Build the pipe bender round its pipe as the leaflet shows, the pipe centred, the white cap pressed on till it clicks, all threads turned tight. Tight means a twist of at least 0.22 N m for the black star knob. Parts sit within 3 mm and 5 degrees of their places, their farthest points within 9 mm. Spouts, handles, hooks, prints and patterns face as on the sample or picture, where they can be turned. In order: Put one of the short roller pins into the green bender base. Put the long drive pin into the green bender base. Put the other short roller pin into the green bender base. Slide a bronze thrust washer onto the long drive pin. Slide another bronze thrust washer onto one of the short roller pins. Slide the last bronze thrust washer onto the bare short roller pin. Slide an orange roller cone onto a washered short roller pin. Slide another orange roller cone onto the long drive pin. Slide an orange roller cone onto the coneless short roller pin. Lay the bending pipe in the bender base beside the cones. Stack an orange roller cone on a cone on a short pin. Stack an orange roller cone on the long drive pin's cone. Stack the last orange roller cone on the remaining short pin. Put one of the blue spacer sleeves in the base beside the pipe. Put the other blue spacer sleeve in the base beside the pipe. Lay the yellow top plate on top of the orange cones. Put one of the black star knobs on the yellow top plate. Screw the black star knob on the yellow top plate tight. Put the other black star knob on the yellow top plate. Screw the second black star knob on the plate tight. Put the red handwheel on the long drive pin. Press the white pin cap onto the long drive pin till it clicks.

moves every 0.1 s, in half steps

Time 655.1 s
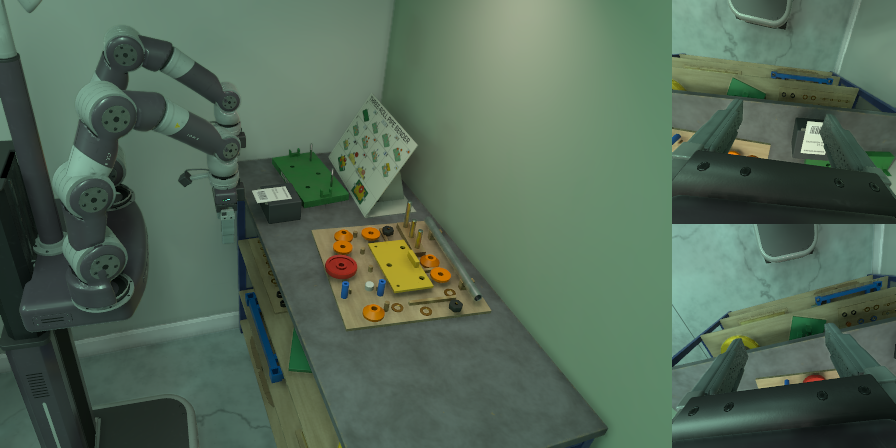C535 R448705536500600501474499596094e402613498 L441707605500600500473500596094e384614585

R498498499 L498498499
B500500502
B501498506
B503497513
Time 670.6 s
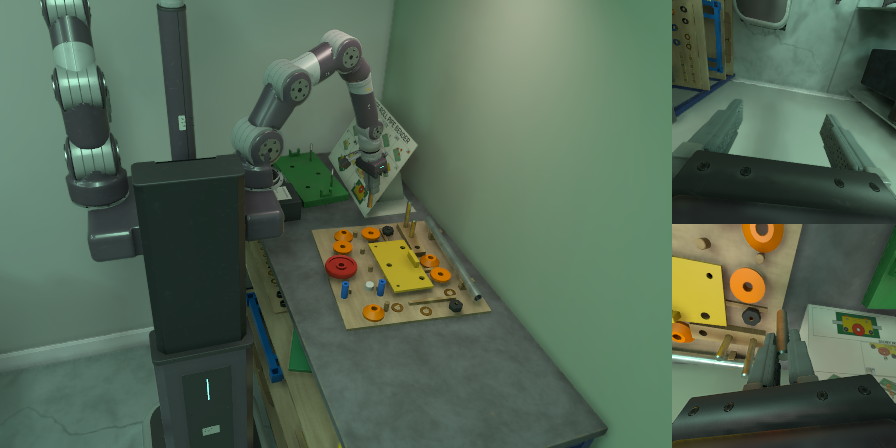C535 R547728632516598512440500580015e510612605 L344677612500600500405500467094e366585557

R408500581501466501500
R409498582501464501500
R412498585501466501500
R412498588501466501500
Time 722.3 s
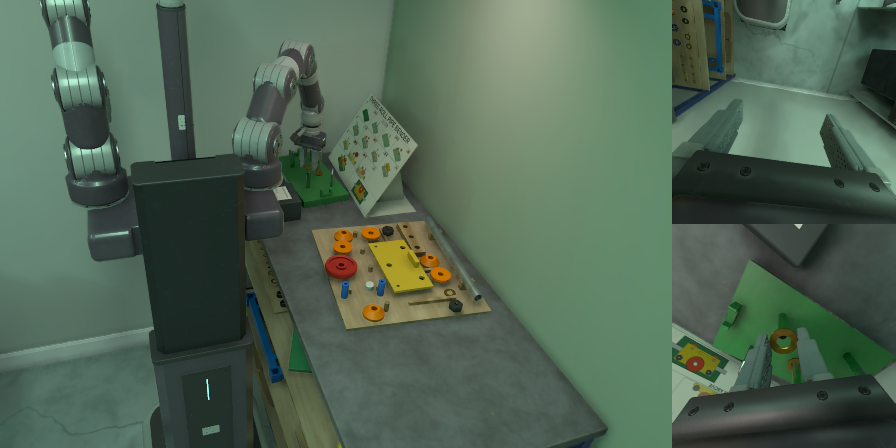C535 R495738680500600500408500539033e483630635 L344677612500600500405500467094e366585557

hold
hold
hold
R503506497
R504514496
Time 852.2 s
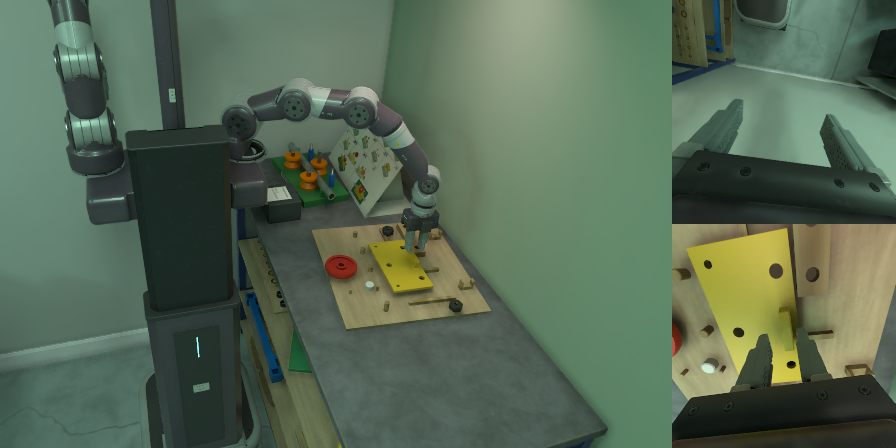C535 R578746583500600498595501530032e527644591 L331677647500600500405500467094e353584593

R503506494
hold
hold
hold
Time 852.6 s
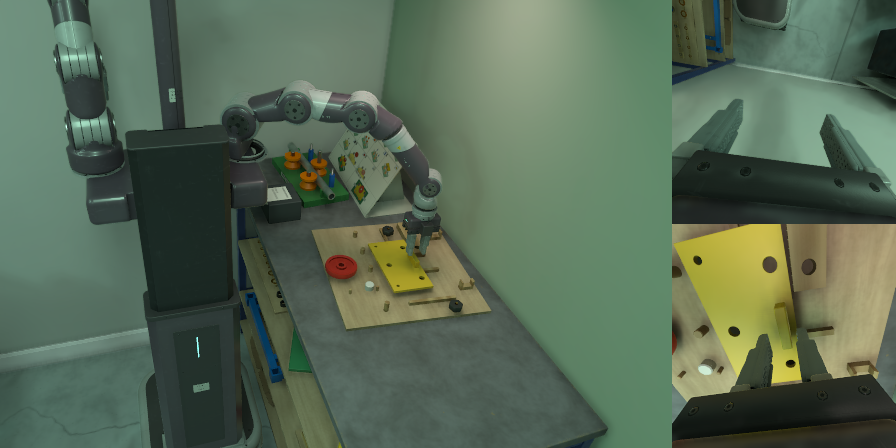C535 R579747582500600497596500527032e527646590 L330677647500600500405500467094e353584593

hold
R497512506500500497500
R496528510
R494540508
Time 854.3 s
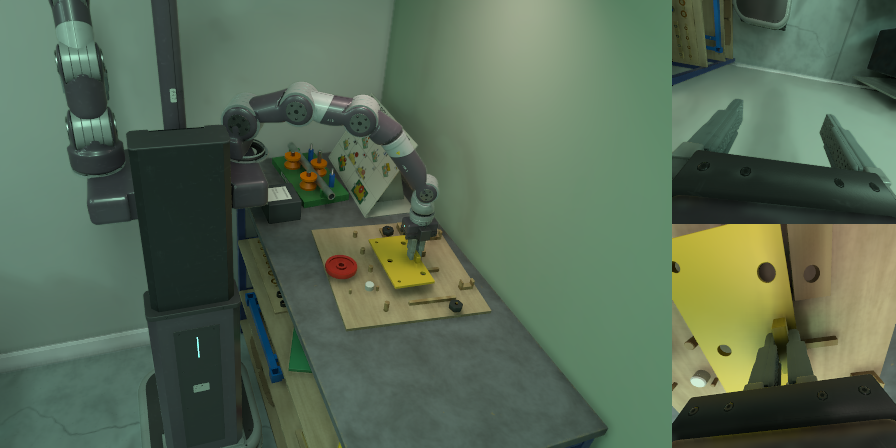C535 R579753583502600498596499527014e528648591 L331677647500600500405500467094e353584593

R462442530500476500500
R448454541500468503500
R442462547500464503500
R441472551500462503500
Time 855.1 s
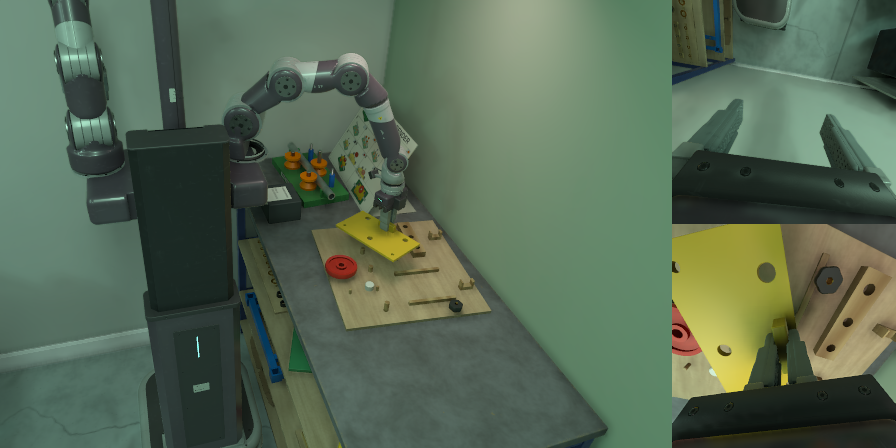C535 R557740602503600499569499573014e519626601 L331677647500600500405500467094e353584593

R445482547500462503500
R448484547500462503500
R449484545499462504500
R452484542500462503500
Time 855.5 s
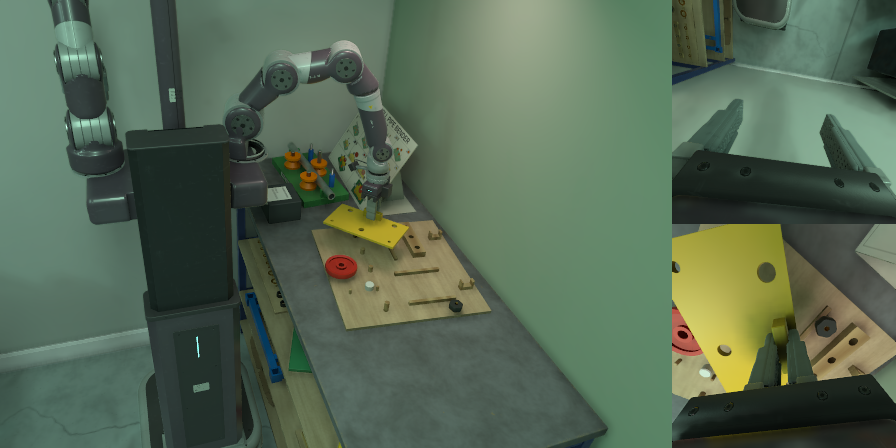C535 R546738612502600499546500589014e514620608 L331677648500600500405500467094e353584593

R452486542500462503500
R453486544499460501500
R456486541499460501500
R458486542499462501500
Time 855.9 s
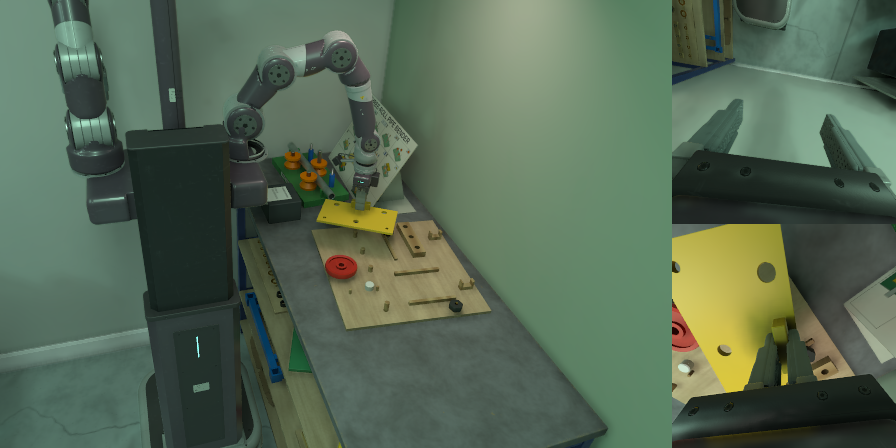C535 R537737621502600500519500598014e510616614 L330677648500600500405500467094e353584593

R458486542499462501500
R459486541499462501500
R460486540499462501500
R462486541499462501500
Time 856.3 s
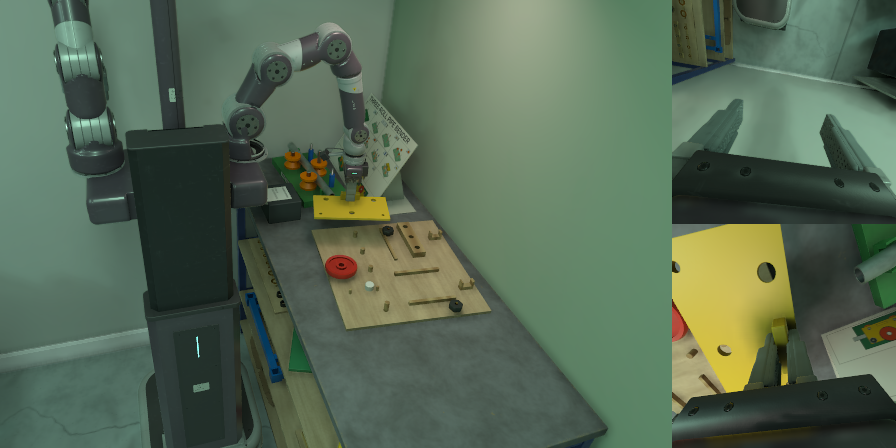C535 R529735630502600500491500600014e506613620 L330677648500600500405500467094e353584593

R463486540499460501500
R465488538499462501500
R466488540500462500500e486490534 Le501500499
R467486541500462500500e484490533
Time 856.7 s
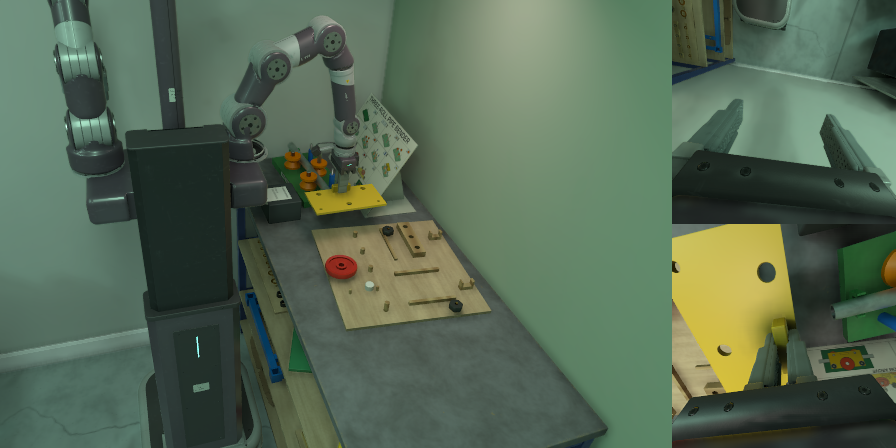C535 R522733638501600500463500593014e502611627 L330677648500600500405500467094e353584593

R467486541499460501500
R467486541499462501500
R469488540500462500500
R469488540500462500500
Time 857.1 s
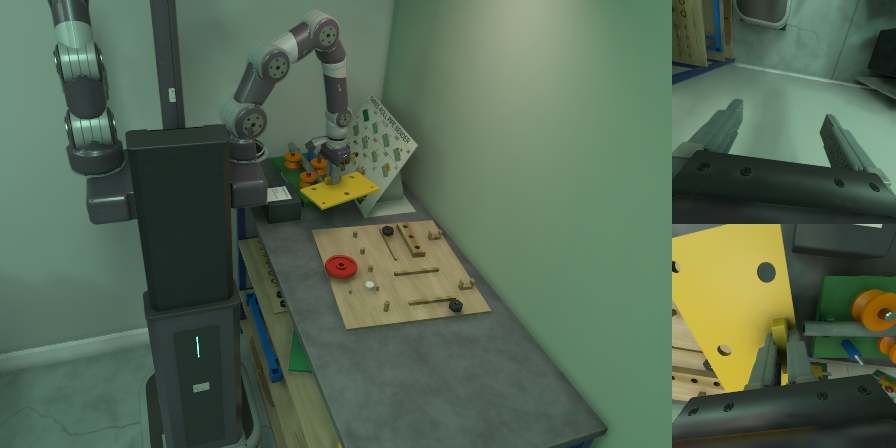C535 R515732647501600500438500579014e497609633 L330677648500600500405500467094e353585593

R469486540499462499500
R469486542499460499500
R472488542500460500500
R472488542500462500500
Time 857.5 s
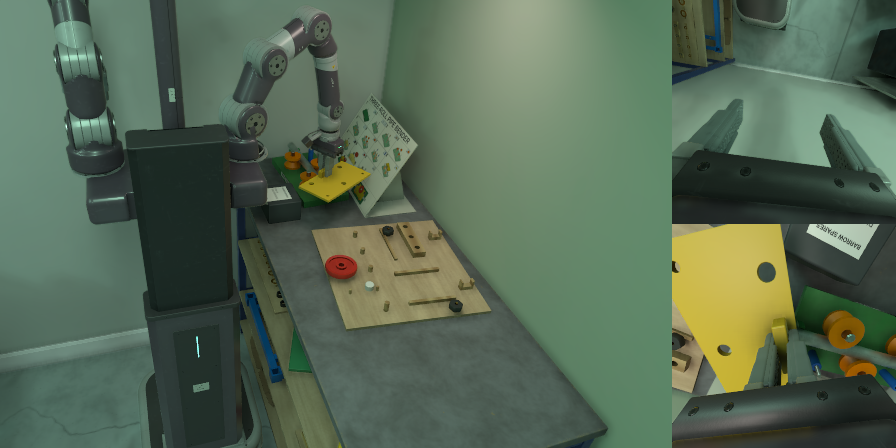C535 R509730656500600500418500558014e492608639 L330677648500600500405500467094e353585593

R473486544500462500500
R473486544499462499500
R473486544499462499500
R473486547501462499500
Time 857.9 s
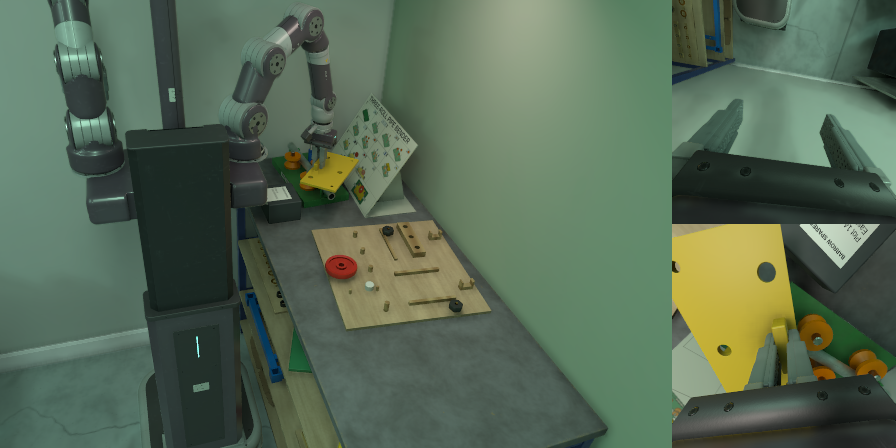C535 R503728666500600500406500533014e486608644 L330677648500600500405500467094e353585593

R472486548501462499500
R473488547500462500500
R475488548500462500500
R473490550501462499500
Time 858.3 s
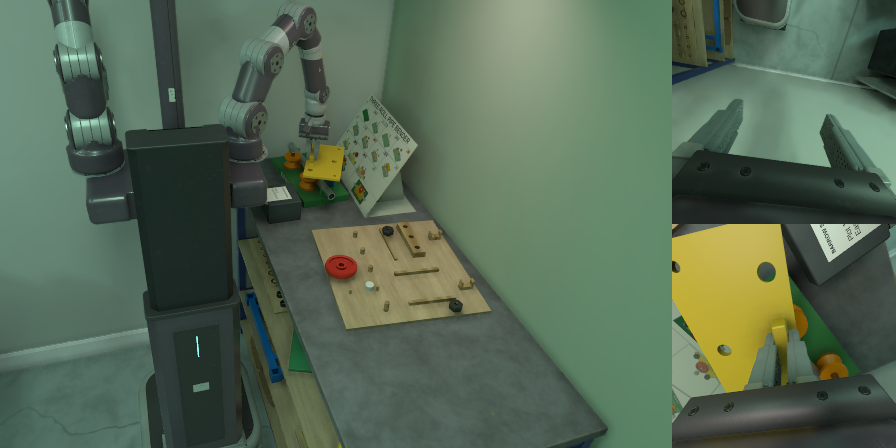C535 R497727676500600500400500505014e482608649 L330677648500600500405500467094e353585593

R473490552501462499500
R472490554501462499500
R472492554501462499500
R472496554501462499500
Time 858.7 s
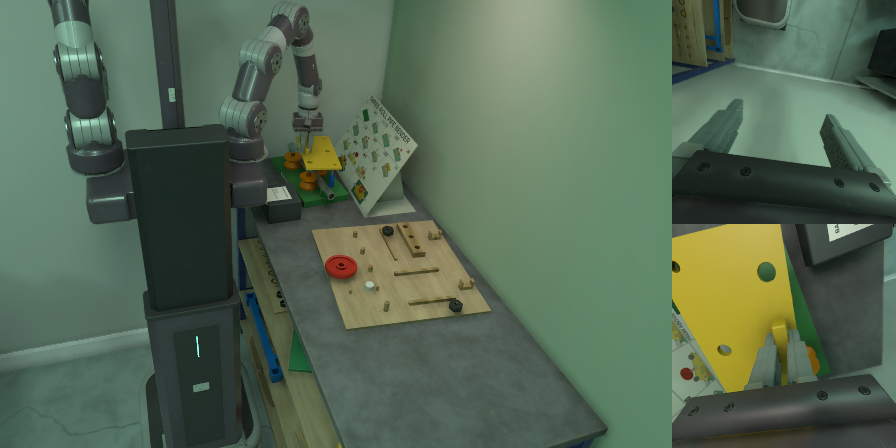C535 R491727687500600499403499477014e477610654 L330677648500600500405500467094e353585593

R473498552501464499500
R477504542501470499500
R483508531501478499500
R492506517
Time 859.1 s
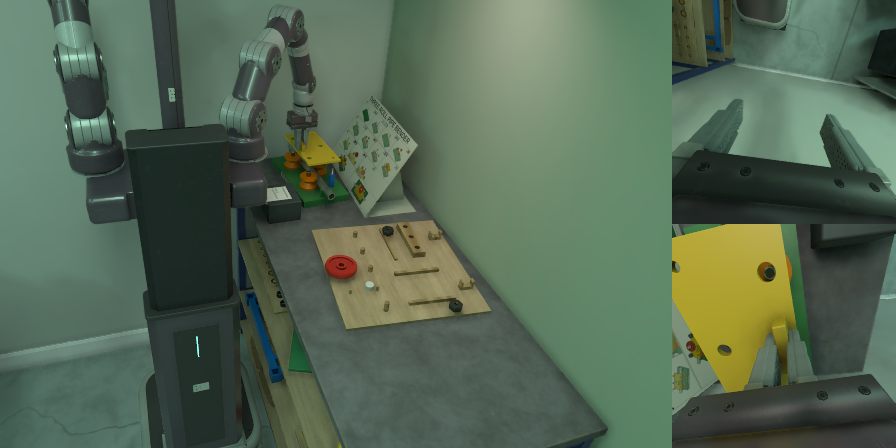C535 R487729695499600499409499459014e474614660 L330677648500600500405500467094e353585592

hold
hold
hold
hold
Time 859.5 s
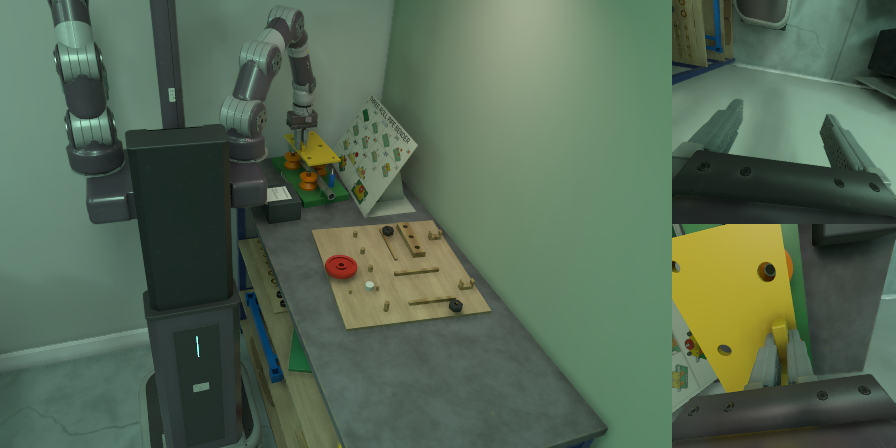C535 R487729696499600499409499458014e474615660 L330677648500600500405500467094e353585592

hold
R500492497
hold
R499492496501500496500
hold
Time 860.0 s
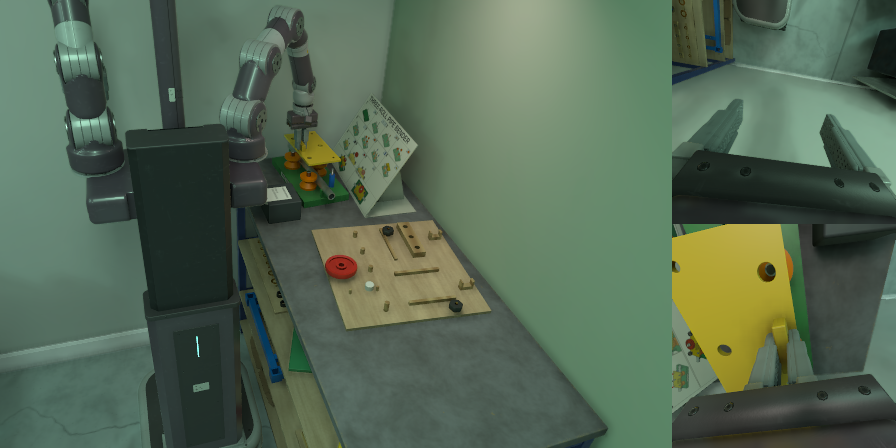C535 R487729696500600499409500458014e473614660 L330677648500600500405500467094e353585592

R499494496501498499500
hold
R500496497501500499500
R500500497
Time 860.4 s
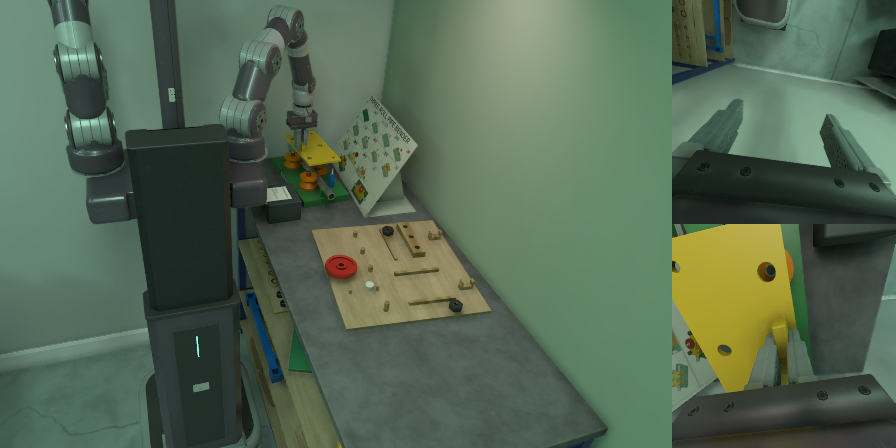C535 R487729696500600500409500458014e473614660 L330677648500600500405500467094e353585592

R499504496
R499506496
R500506497503500497500
R500504497
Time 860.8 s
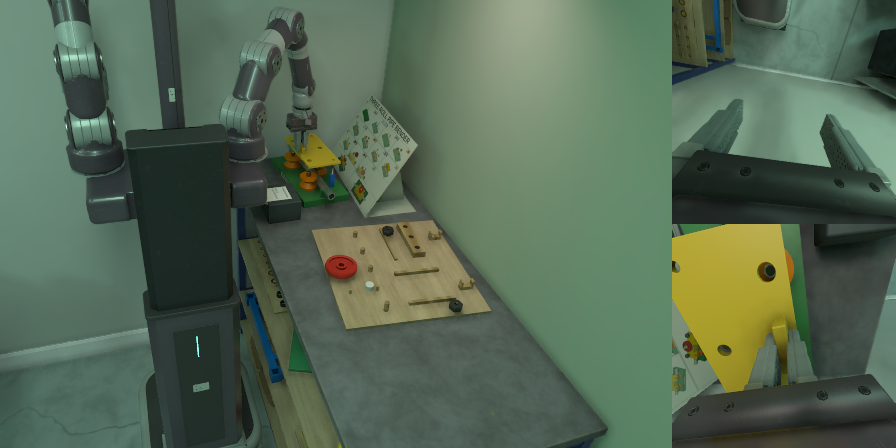C535 R487731696500600500409500458014e474616661 L330677648500600500405500467094e353585592

R499504496
R499506496501500499500
R499506496
R500506497
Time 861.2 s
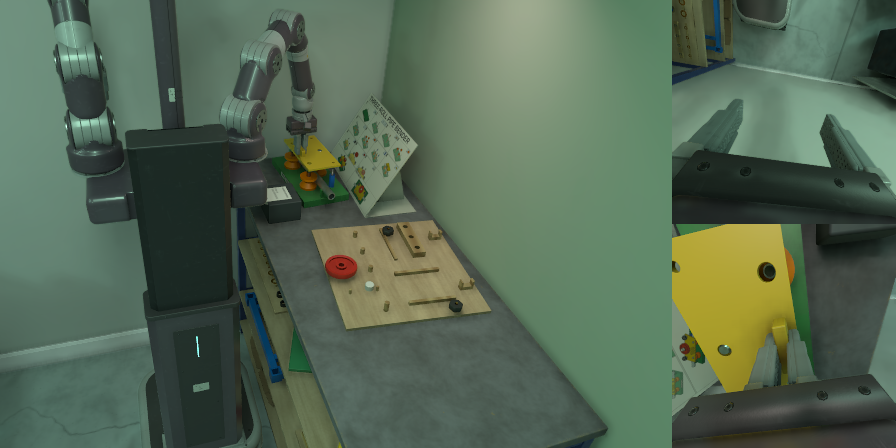C535 R487734696500600501409501458014e474617662 L330677648500600500405500467094e353585592

R500504497
R499504499
R497504497
R499506496
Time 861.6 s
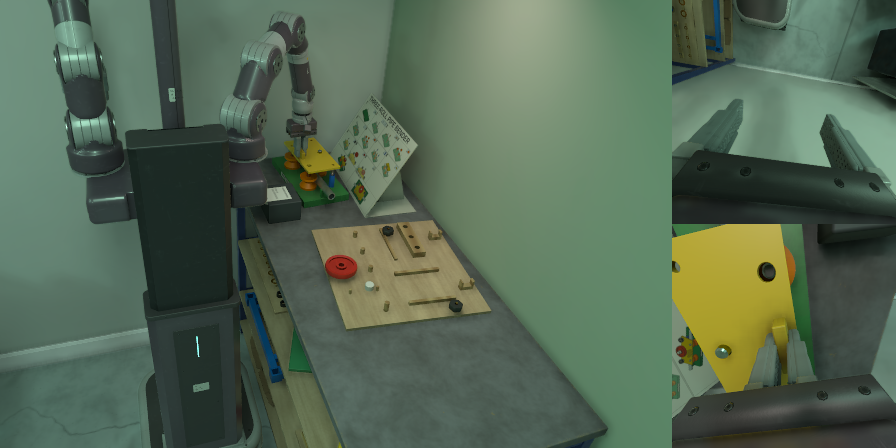C535 R487736696501600501409501458014e474619663 L330677648500600500405500467094e353585592

R499506496
R500506497
R499506496
R497506497
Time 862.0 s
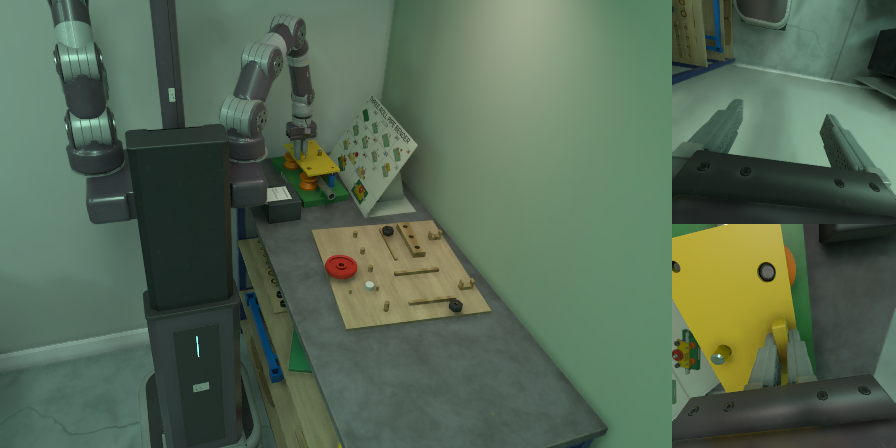C535 R487739696501600501409501458014e475621664 L330677648500600500405500467094e353585592

R497506497
R497506497
R499506496
R499504496
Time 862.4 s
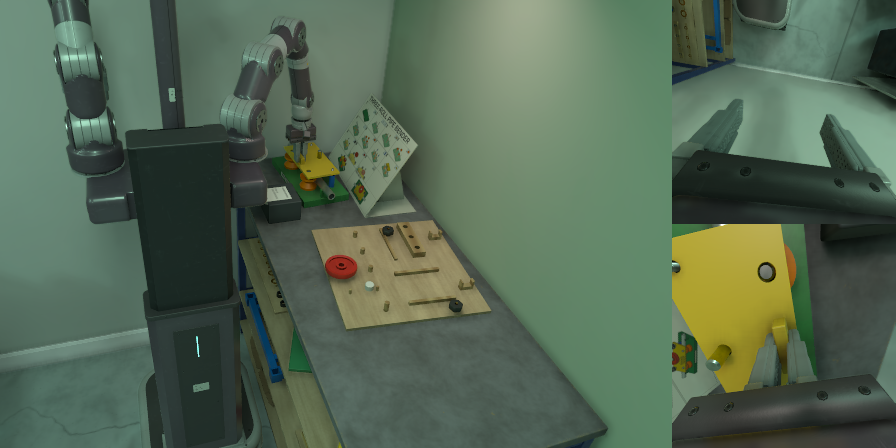C535 R487742696501600501409501458014e475623665 L330677648500600500405500467094e353585592

R499504496
R499506499
R499504499
R497500497
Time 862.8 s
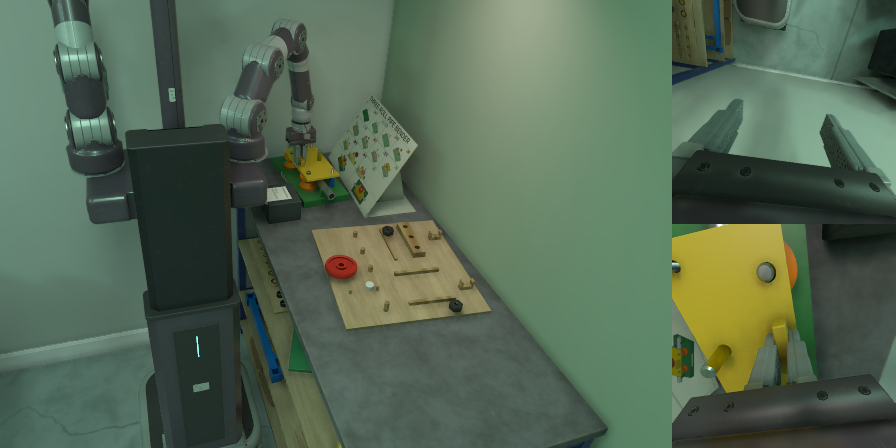C535 R487744696501600501409501458014e475625666 L330677648500600500405500467094e353585592

R499496496
hold
hold
R497494497501500499500
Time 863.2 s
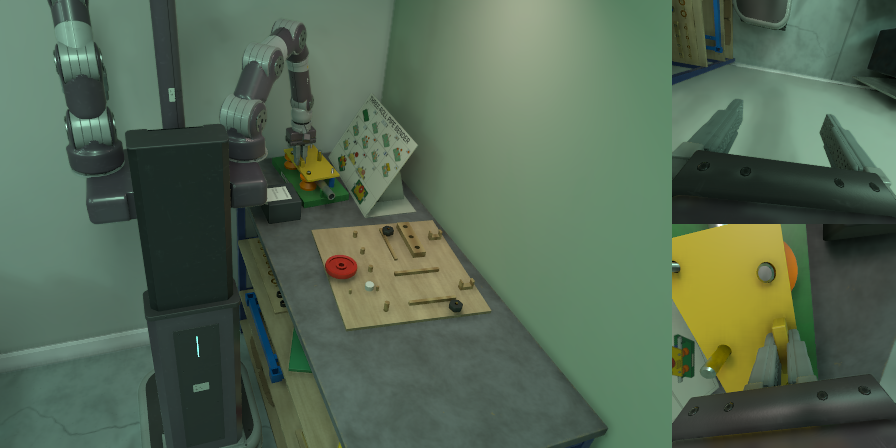C535 R487744696501600501409502458014e475625666 L330677648500600500405500467094e353585592

hold
hold
hold
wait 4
R499496496500500500513
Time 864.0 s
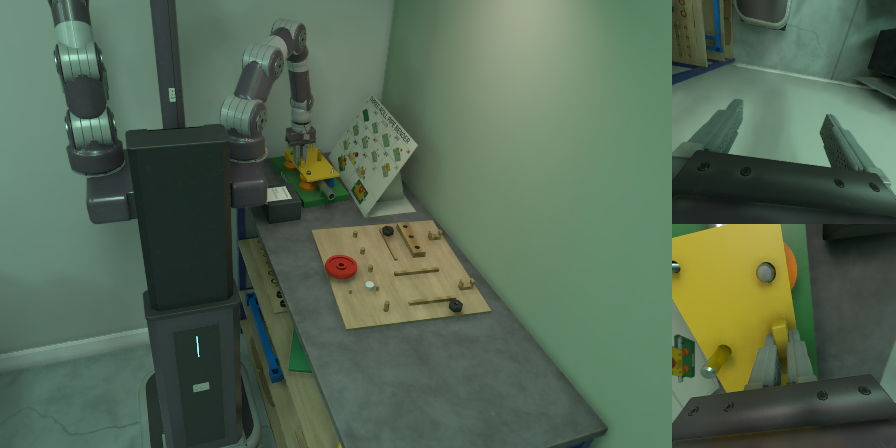C535 R487744696501600501409502458014e475625665 L330677648500600500405500467094e353585592

hold
hold
hold
R499498499
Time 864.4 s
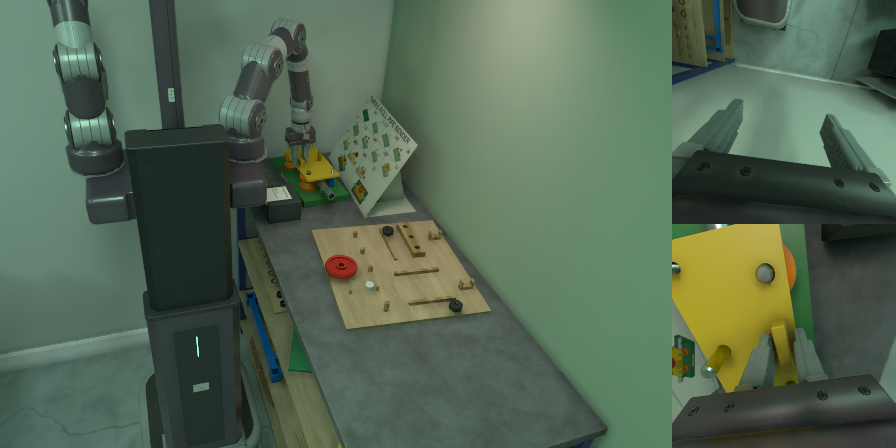C535 R487744695501600501409502458027e475625665 L330677648500600500405500467094e353585593

R500478500501498501500
R501450499503498503517
R517442483503508503500
R534456463501518501500
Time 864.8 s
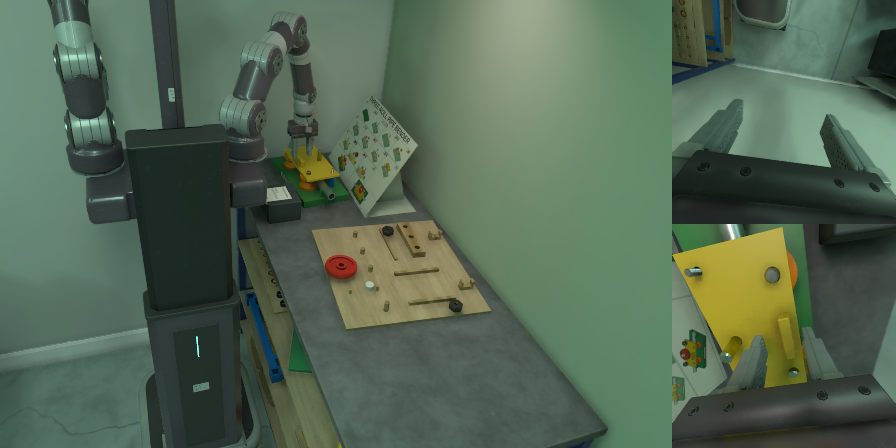C535 R489735694500600503408501461044e476619662 L330677648500600500405500467094e353585593

R552476445499528501500
R565492435499534501500
R571504429499538501500
R571510429499540501500
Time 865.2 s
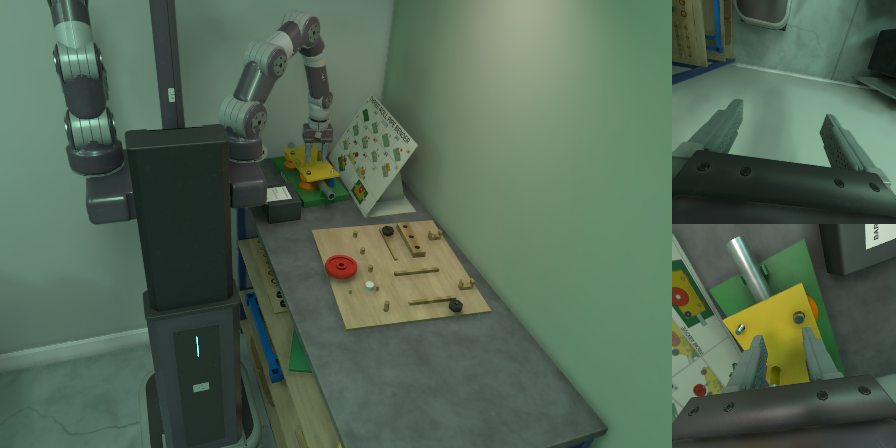C535 R503734681499600503401499484044e484615654 L330677648500600500405500467094e353585593

R568512429497540500500
R568514429497540500500
R566514431499540499500
R568516432499540499500
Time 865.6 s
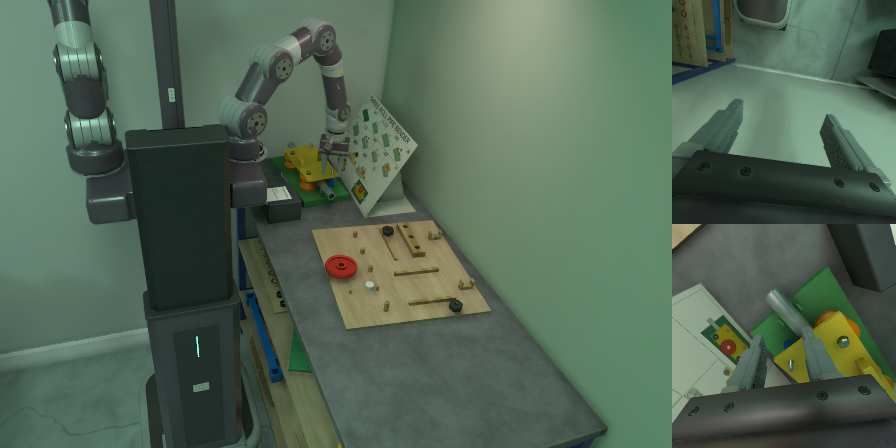C535 R517737667499600502401499513044e495617646 L330677648500600500405500467094e353585593

R568516432499538499500
R569518431499538501500
R571516429499540501500
R571518429499540499500
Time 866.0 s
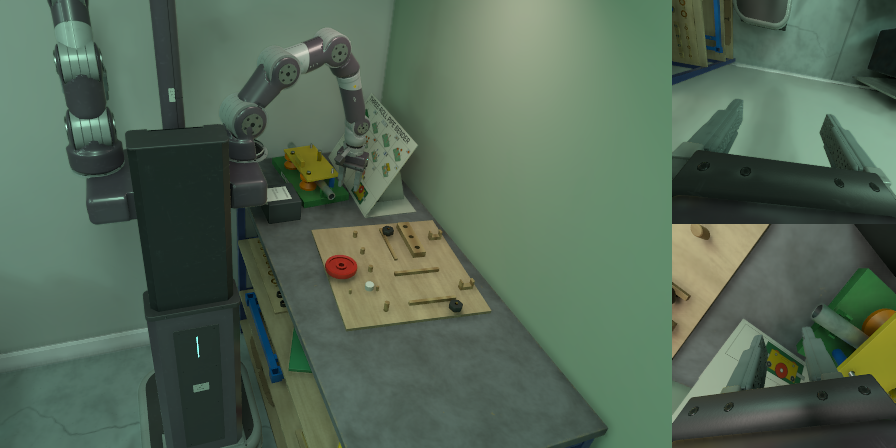C535 R530741655498600502407497537044e506621637 L330677648500600500405500467094e353585593

R572518428499540499500
R572518428499540499500
R575522425497538500500
R578526422497538500500
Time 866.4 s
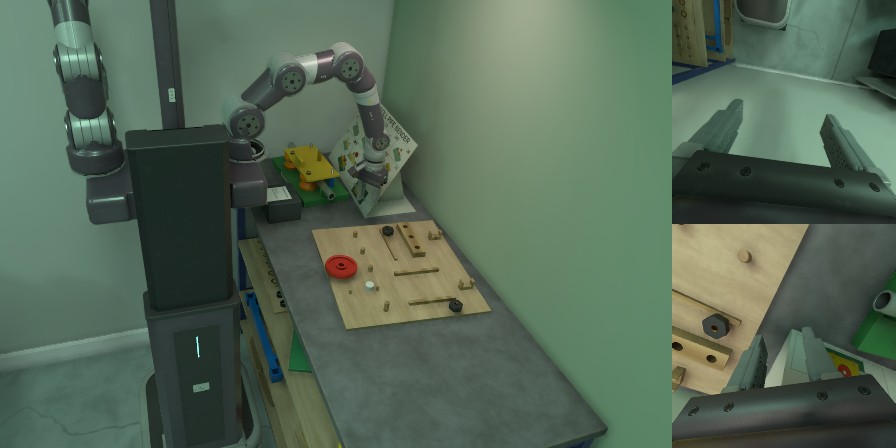C535 R547745639498600502423497564044e515627627 L330677648500600500405500467094e353585593

R578530422499538499500
R575534425499536499500
R564536436499530499500
R547536453499520499500
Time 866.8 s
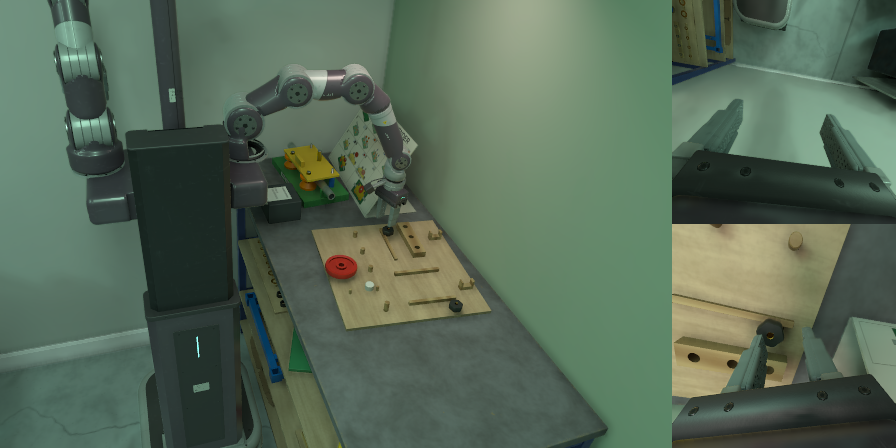C535 R562752625498600502440497580044e523638616 L331677647500600500405500467094e353585593

R524524476499510499500
R508510492
hold
hold
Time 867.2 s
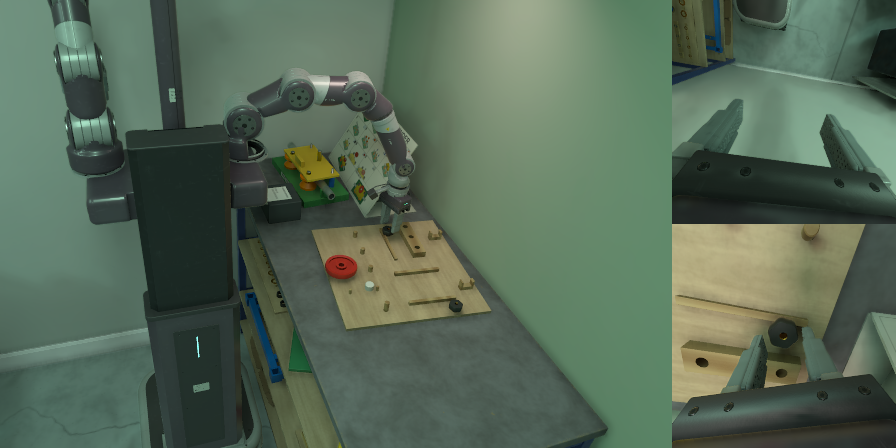C535 R564755623498600501442498581044e525642614 L330677648500600500405500467094e353585593

hold
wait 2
R499500501
hold
hold
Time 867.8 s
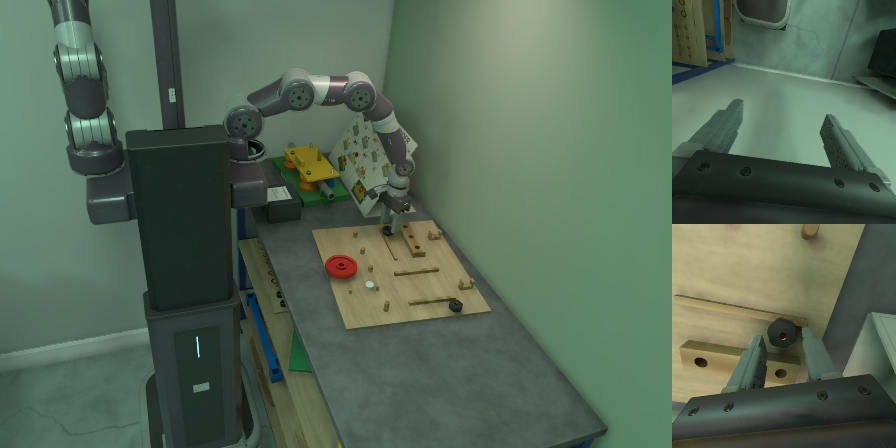C535 R564755623498600501442498581044e525642615 L330677648500600500405500467094e353585593

hold
R499496499
R497494497499498499500
R497494497
R497494497499496499500
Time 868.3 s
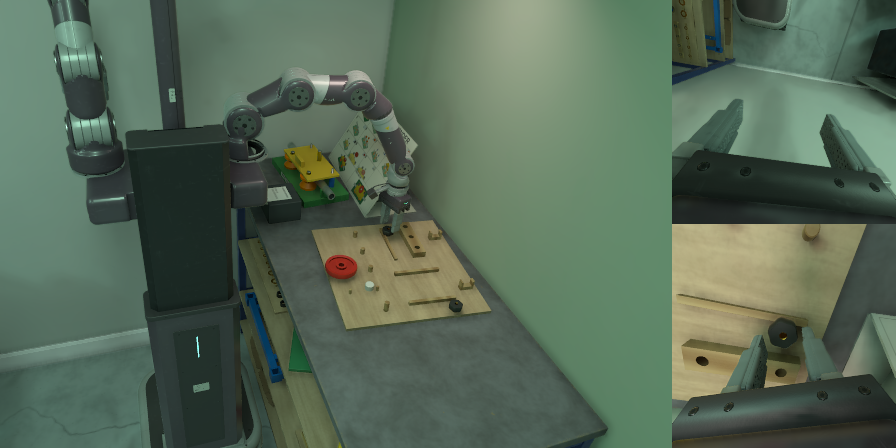C535 R564755623499600501441499581044e525641615 L330677648500600500405500467094e353585593

hold
R496494499500496497500
R496494499
R496494499500496500500
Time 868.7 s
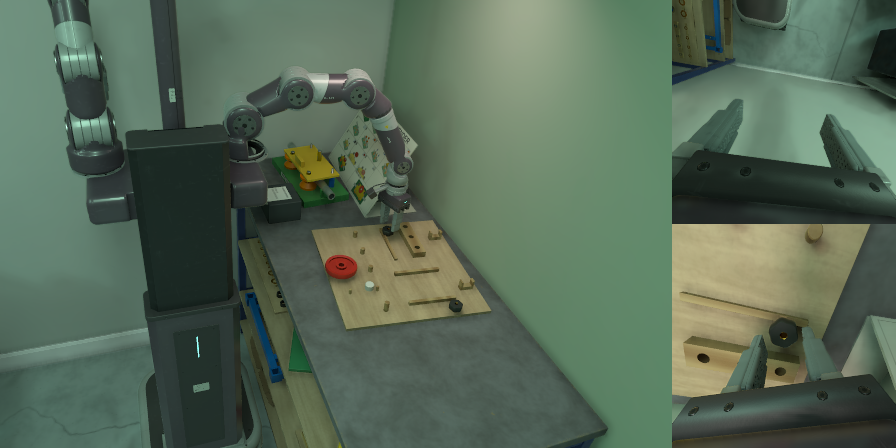C535 R564754623500600500439500579044e525640615 L330677648500600500405500467094e353585593

R497496497500496500500
R497500497
R499514499499500499500
R499528499
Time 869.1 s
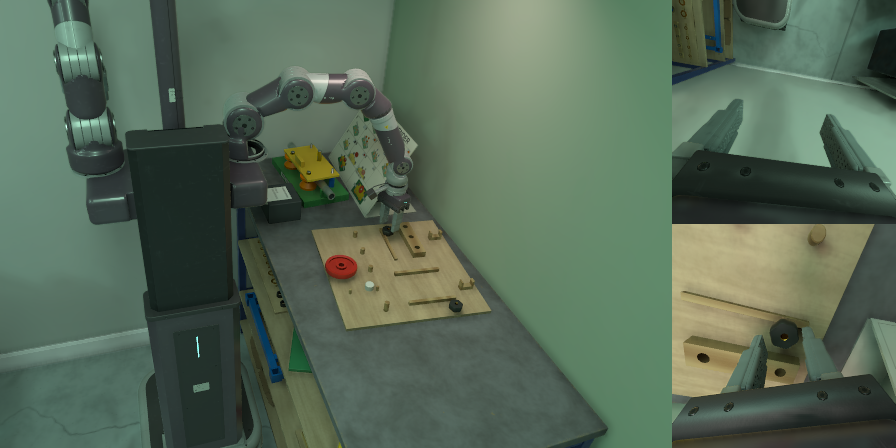C535 R564754622500600500438500578044e525641615 L330677648500600500405500467094e353585593

R497528500
R497518500
hold
hold
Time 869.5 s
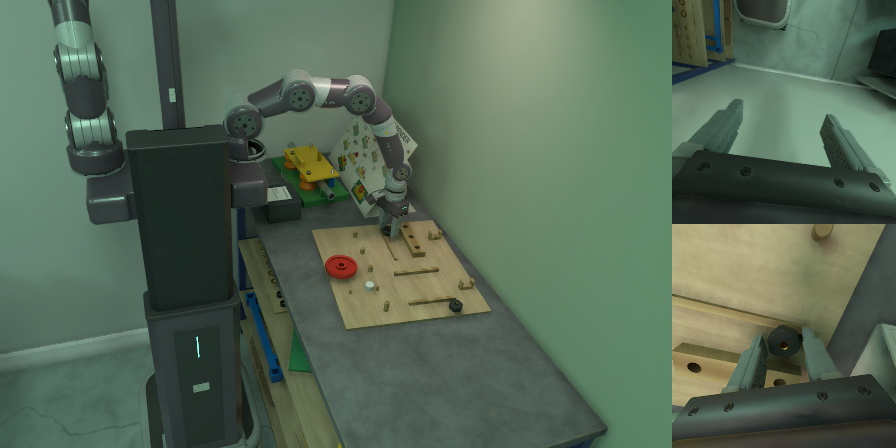C535 R564759622500600500438500578044e526645615 L331677648500600500405500467094e353585593

R499498499500500500460
R499498499500500500460
R497498500500500500463
hold
R497494500
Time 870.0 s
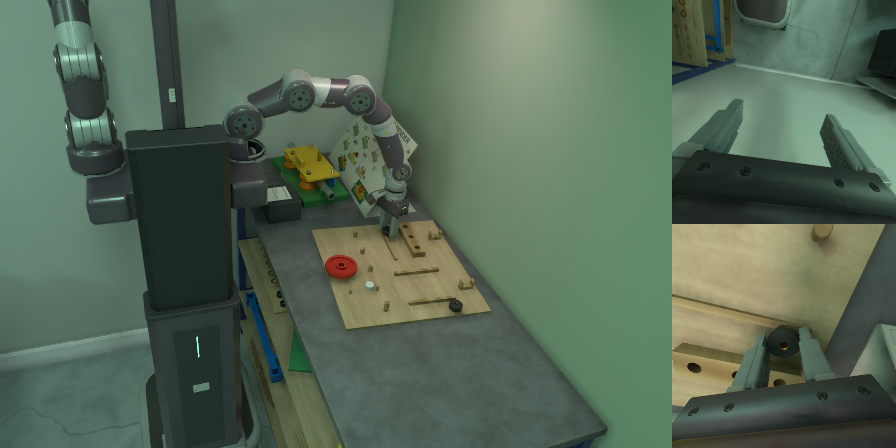C535 R564759622500600500438500578037e525645615 L330677648500600500405500467094e353585593

R499474499
R496450504500496500500
R486438520500488500500
R472436540500478500500
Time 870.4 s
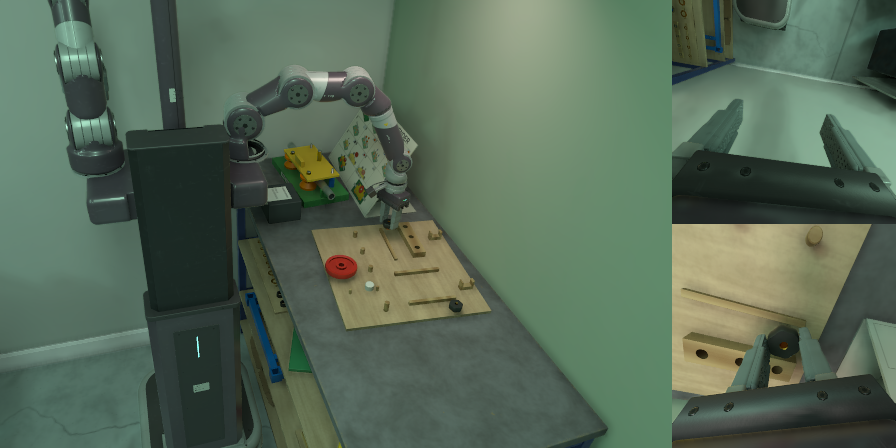C535 R563753623501600500436501577037e523637616 L331677647500600500405500467094e353585593

R460444559500470500500
R456452572501464501500
R452462576501460501500
R452470574501460501500
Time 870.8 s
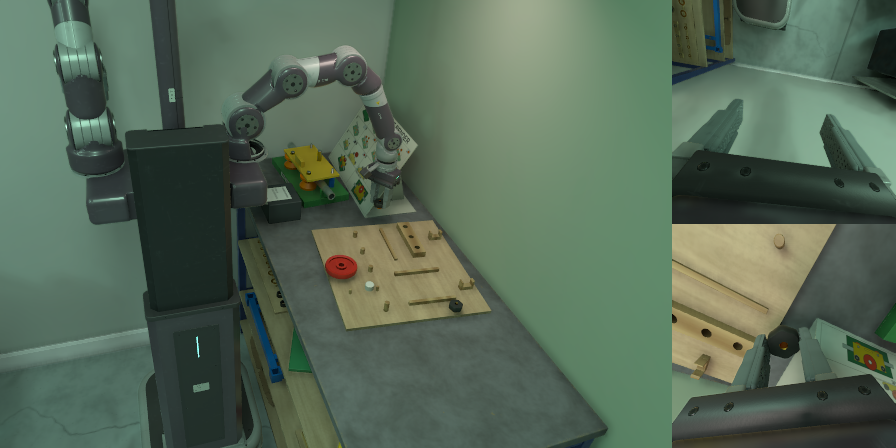C535 R554741638501600500419501558037e517627624 L330677648500600500405500467094e353585593

R453476572501460501500
R452478574501460501500
R453482572500460500500
R453484572500458500500
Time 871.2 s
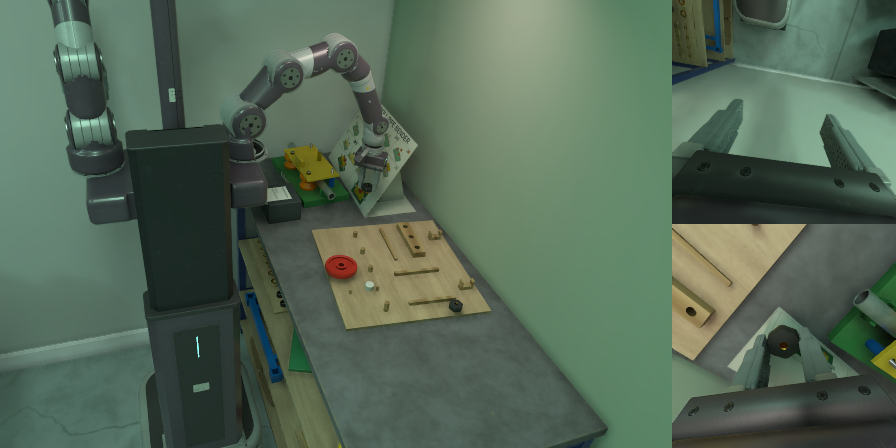C535 R544737653501600500405501533037e510623634 L330677648500600500405500467094e353585593

R453484572501460501500
R453484572501460501500
R453484569501460501500
R453484572501460501500
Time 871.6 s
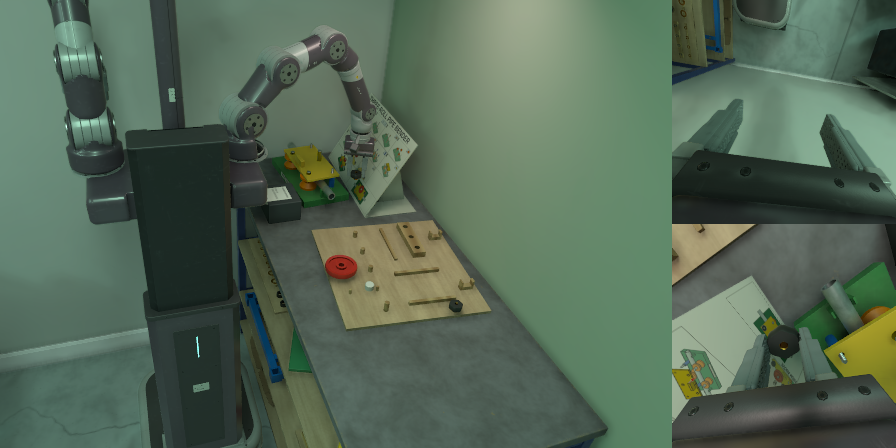C535 R536735666501600500400501507037e503621643 L330677648500600500405500467094e353585593

R453484572501460501500
R453484572500460500500
R452484574500460500500
R452484574501460501500
